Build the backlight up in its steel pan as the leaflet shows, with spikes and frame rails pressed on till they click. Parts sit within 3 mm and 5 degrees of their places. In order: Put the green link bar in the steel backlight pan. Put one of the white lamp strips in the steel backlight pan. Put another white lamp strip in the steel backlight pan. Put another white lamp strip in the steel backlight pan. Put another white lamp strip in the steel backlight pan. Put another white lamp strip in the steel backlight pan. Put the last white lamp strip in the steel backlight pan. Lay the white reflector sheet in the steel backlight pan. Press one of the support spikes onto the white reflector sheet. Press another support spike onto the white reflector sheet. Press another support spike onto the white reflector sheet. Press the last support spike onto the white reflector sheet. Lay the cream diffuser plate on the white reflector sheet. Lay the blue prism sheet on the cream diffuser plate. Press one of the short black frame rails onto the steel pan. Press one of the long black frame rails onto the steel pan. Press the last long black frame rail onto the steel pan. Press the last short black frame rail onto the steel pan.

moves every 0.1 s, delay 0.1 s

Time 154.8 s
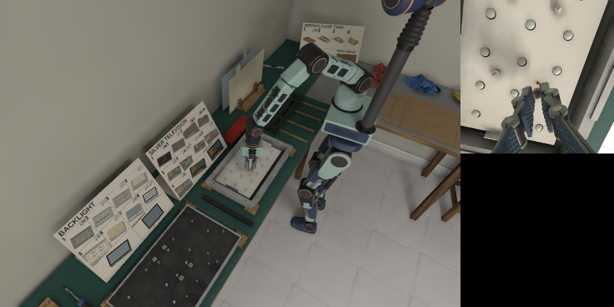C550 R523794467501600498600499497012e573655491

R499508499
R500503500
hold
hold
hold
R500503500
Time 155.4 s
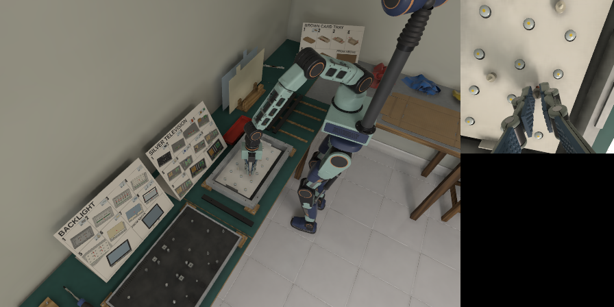C550 R523798467501600499600499497012e572658490

R500507500501500500500
R500508500
R500506500
R500505500
R500505500
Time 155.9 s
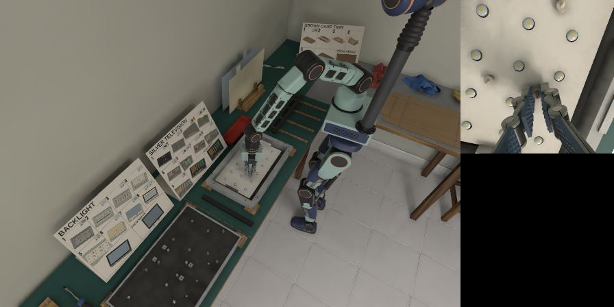C550 R523801467501600500600499497012e571660488

R500504500
hold
hold
R500504500
R500506500
R500509500
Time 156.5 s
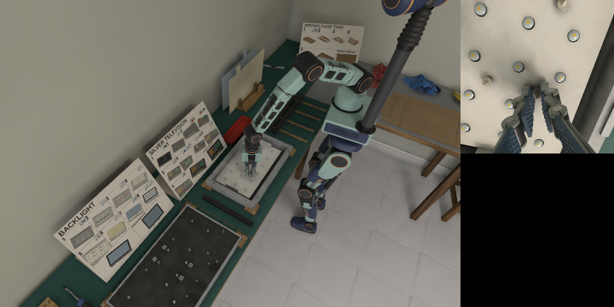C550 R523802467501600500600499497012e570661488

R500510500
R500510500
R500509500
R500506500
R500503500
R500500500
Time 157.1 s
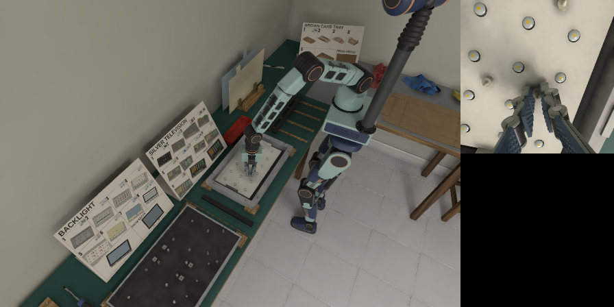C550 R523802467501600500600499496012e570662488

R500498500
hold
hold
R500500500
R500501500
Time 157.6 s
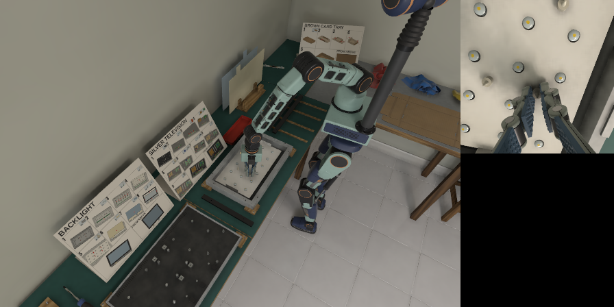C550 R523802467501600500600499496012e570662488

hold
hold
R500501500500500500510
R500500500500500500508
hold
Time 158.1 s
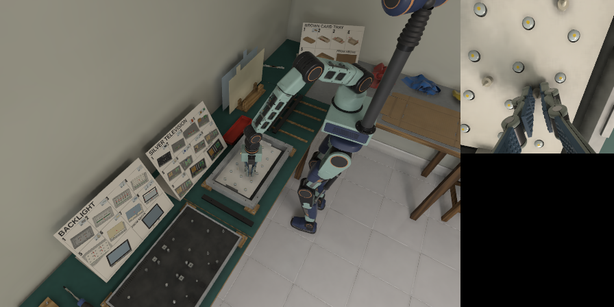C550 R523802467501600500600499496012e570662488

R500500500
hold
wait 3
R500487500
R499472501500499500500
R495459509501494501500
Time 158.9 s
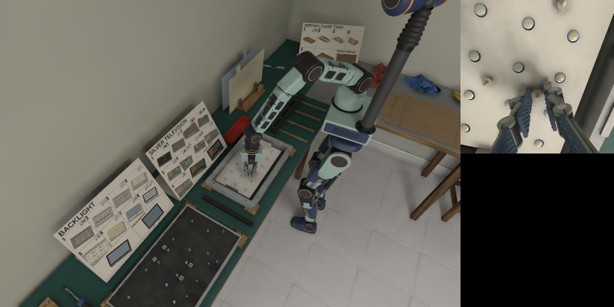C550 R523801467501600500600499496020e571660488

R491454520502488500500
R484456534503481499500
R480463544504474499500
R477469550503471499500
R477472551503470498500
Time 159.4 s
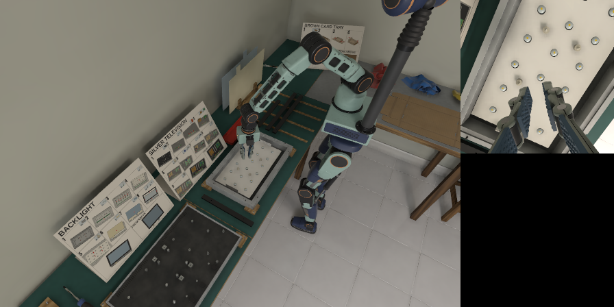C550 R516778481500600504597499525020e576646499

R477472553503469498500
R478472553502469498500
R480473552501470497500
R482473553501469497500
R483472553501469498500
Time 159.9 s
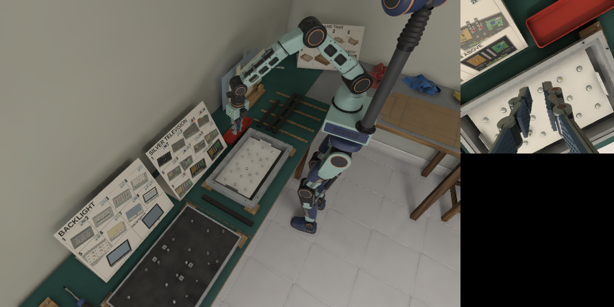C550 R504763509500600507568495573020e574641518

R485470553500469498500
R487469554500468498500
R490469553500469499500
R493468554500469499500
R497468553499469499500
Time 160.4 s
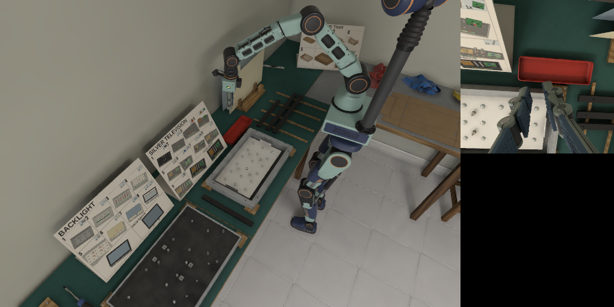C550 R496746538498600507515493599020e577639537

R500468553499469499500e512497533
R503468554499469499500e512499532
R507472555499470499500e511500530
R510476556499471498500
R513483558499473498500
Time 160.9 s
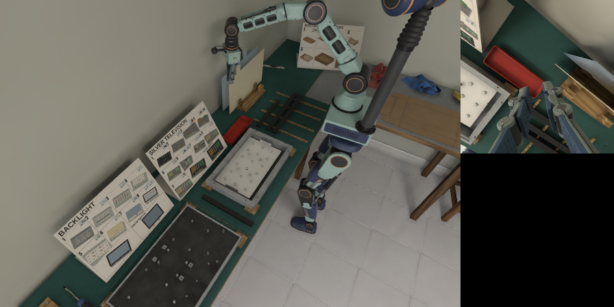C550 R496729568496600504458495591020e583637554

R516490558499474498500
R518497558498475498500
R518503555498477498500
R514510540499482498500
R508513523500489499500
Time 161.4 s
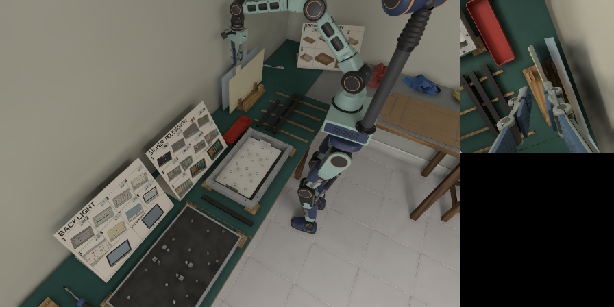C550 R505724599499600499421500561020e587642570

R503509509
R501503502500499500500
hold
hold
R500510500501500500500
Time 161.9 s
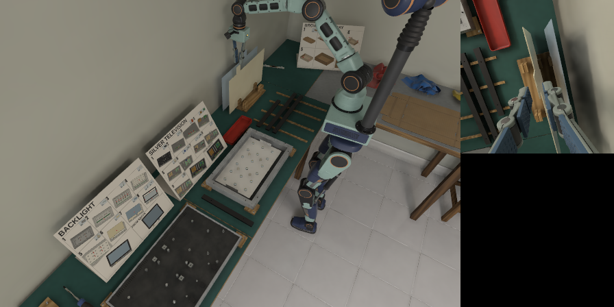C550 R507728605500600498415501553020e588645574

R500520500
R500523500
R500519500
R501513500
R500508500
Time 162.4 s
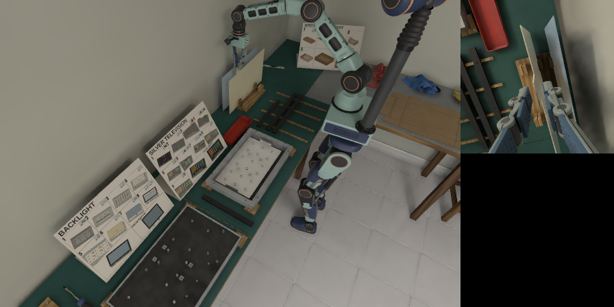C550 R507736605500600499415501553020e587646575

R500504500
R500502500
hold
hold
R500500500500500500480
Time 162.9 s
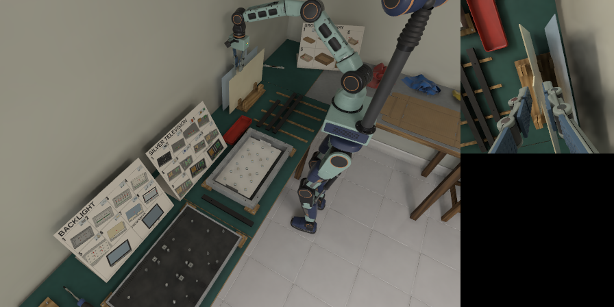C550 R507739605500600499415500553020e587647575

hold
hold
hold
hold
hold
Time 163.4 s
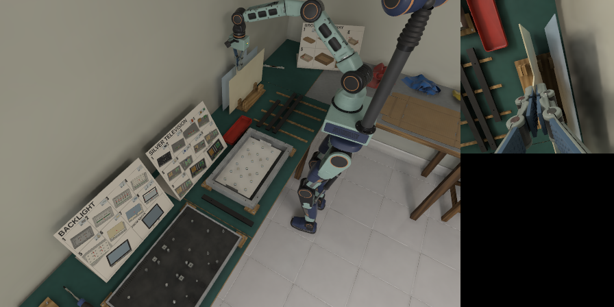C550 R507739605500600499415500553002e587647575

R500486500
R500470499
R500455493501502500500
R498453481502505501500
R496471461504512502500
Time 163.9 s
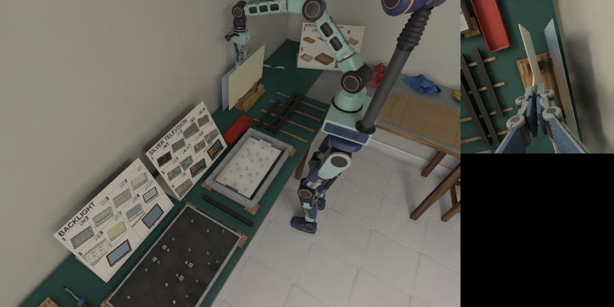C550 R507728604499600499416500554001e588643573

R495493444505517502500
R494507437506517502500
R494510437507516502500
R496510438508516502500
R498508437509515503500
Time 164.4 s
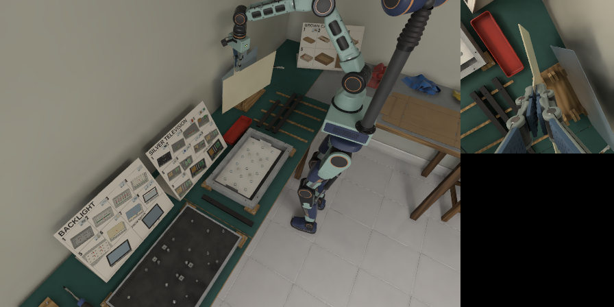C550 R505723576496599509434490574001e592631555

R500507437511514504500
R502506437513513504500
R504508437515512504500e492501461
R505511438516510504500
R508516439517508504500
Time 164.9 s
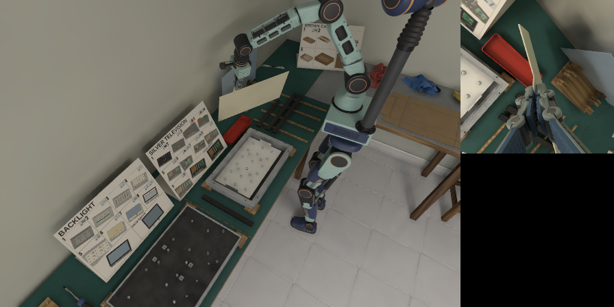C550 R505728542493594532457468584001e590627533

R511518440517507503500
R514520440518505502500
R515520442518503501500
R515520443517500500500
R515520442518498498500
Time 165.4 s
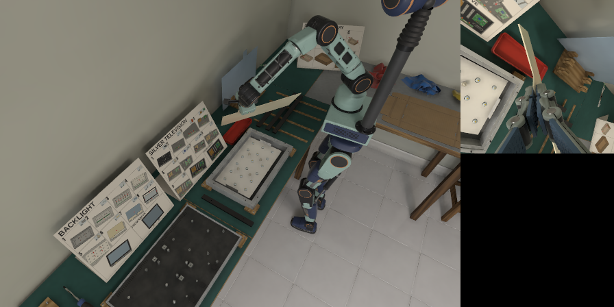C550 R512738509494578562469440574001e580638507

R516518442518496496500
R518517442518494496500
R522517444517489498500
R524520447516483500500
R522524452512478504500
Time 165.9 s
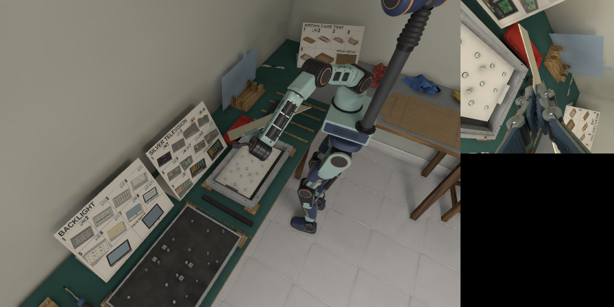C550 R522748478490554583460421547002e577664476

R520528458509476508500
R521532462507476512500
R523537464506477515500
R523541466505479517500
R524544467504480518500
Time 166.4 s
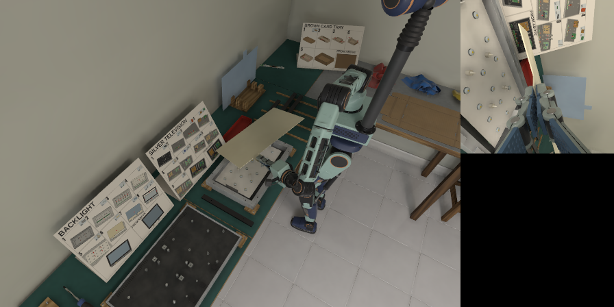C550 R534765455445534576464408516002e594675456

R523546469504481517500e533559472
R522547472503483516500e533566478
R516540482502488512500
R508529491502493508500
R502516498501497504500
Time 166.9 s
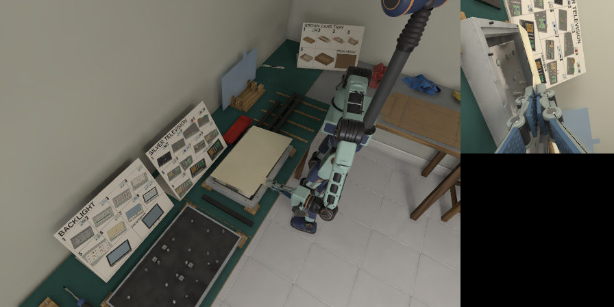C550 R546789440417510554491401504002e612704442

R500509500
R500503500
R500501501502500500500
hold
R500499500
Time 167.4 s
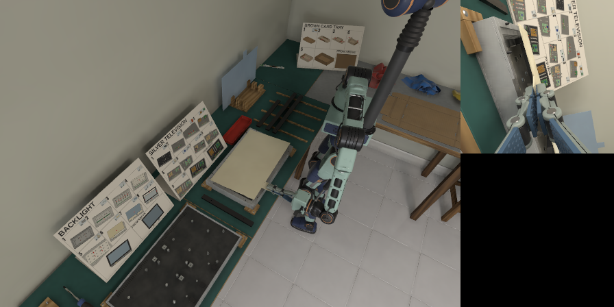C550 R546794439415508552493400504002e614711442

R501499500502501501500
hold
R500502499502500502500
R499506498502501503500
R500508499503502503500
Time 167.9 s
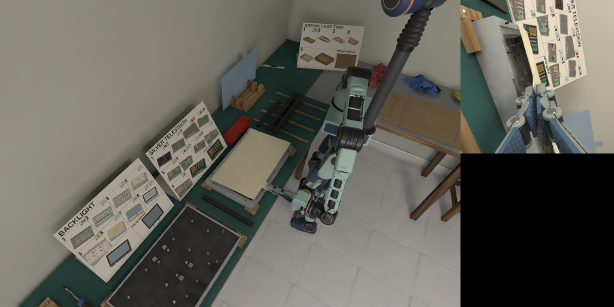C550 R546795439415506553495400503002e614712442

R500508500502500502500
R500507500
R499504500
R498503499
R495502498501500501500
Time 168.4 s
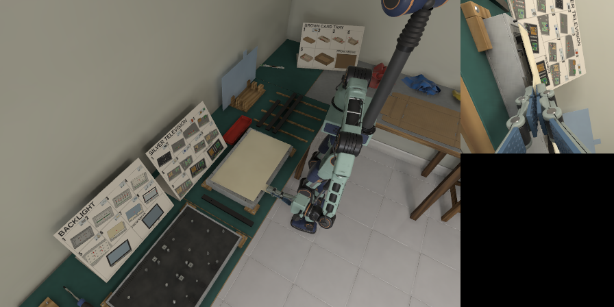C550 R546799439416503554497400501002e615720443

R495503499
R497504502502500502500
R499505504503499503500
R499505503503499503500
R499504502
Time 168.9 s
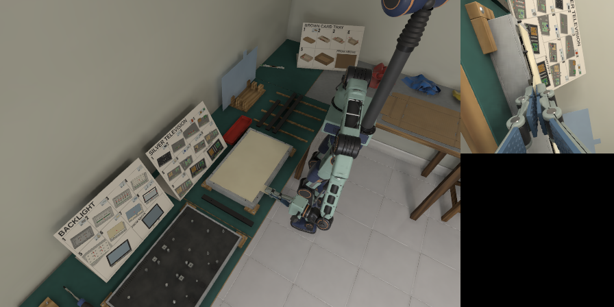C550 R545801439416501554499400500002e615725444

R500504501502500502500
R500503501502500502500
R500501501
hold
hold
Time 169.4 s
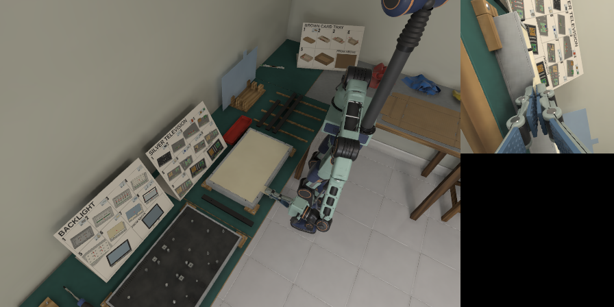C550 R545803439416498554502400498002e616729445

R500500501500500500510
R500500501500500500508
hold
hold
R504501497
R511501492
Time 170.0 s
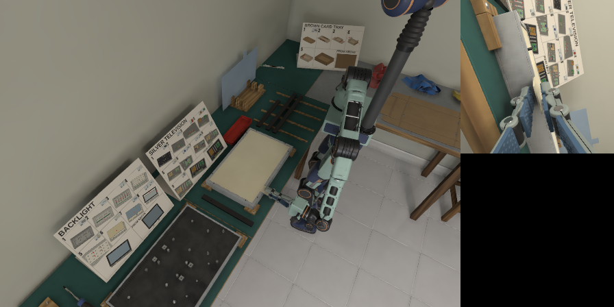C550 R545803439416498554502400499014e616729445

R516501489
R517500488
R513500491
R507500496
hold
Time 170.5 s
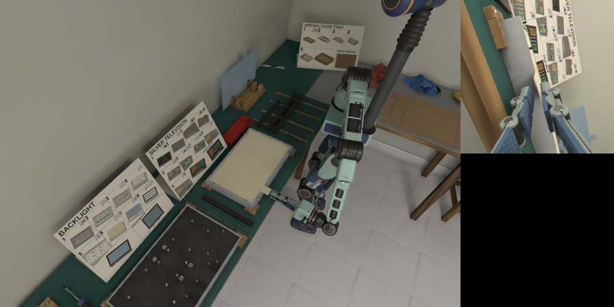C550 R552803434416498554502400498014e621732445

hold
hold
R499489502500501499500
R497477507500503497500
R491467522498507492500
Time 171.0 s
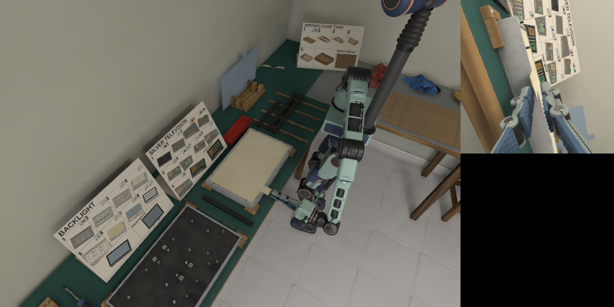C550 R552800435416498555501400498014e620729444

R486465540497510487506e463424500
R482467550497512484500
R482472555496513483500
R482474558496513482500
R483477557495512482500
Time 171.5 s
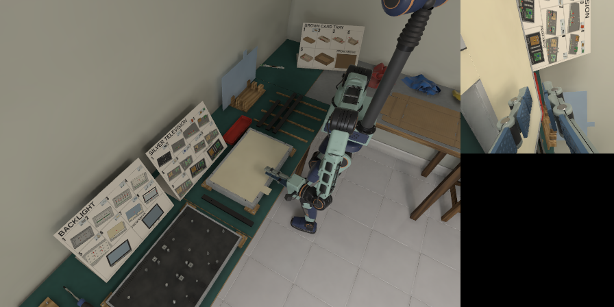C550 R544783458430522568475403506020e603692447

R482477559495511482500
R483478558495510483500
R484478559494509484500
R485479558494508484500
R485478559494508485500
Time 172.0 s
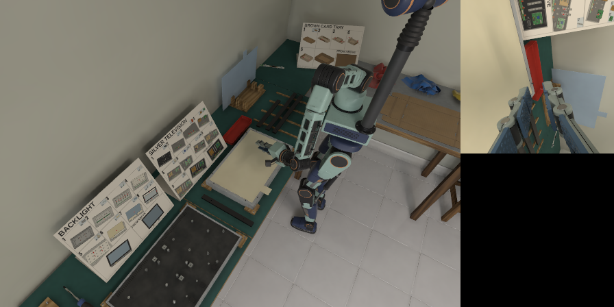C550 R535771489453548574448417521020e586661469

R485479559494507486500
R487479558493506487500
R487479559493505488500
R488479560494504488500
R489479560494503488500
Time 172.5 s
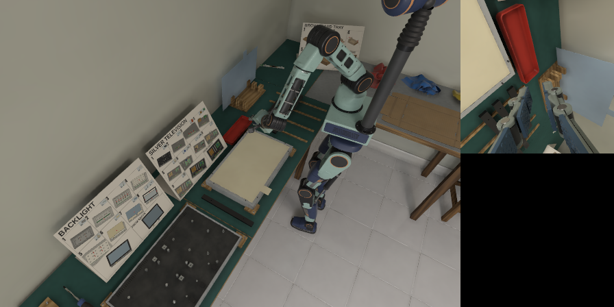C550 R527759521476566571432436537020e581640499

R489479559493503489500
R490479559493503491500
R491479559494502491500
R491479560494502491500
R492479561494502492500
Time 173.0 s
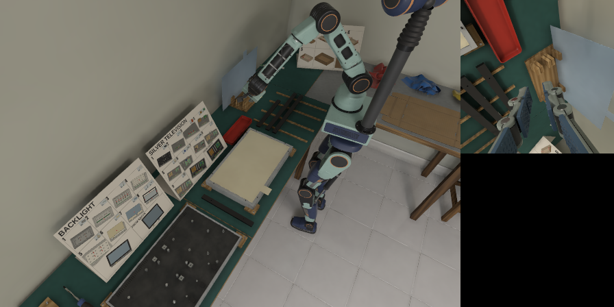C550 R521748553493578562424455547020e585631522

R492479560493501493500
R493478560493500493500
R494479560492500493500
R495480560492499494500e502506537
R496480560492499494500
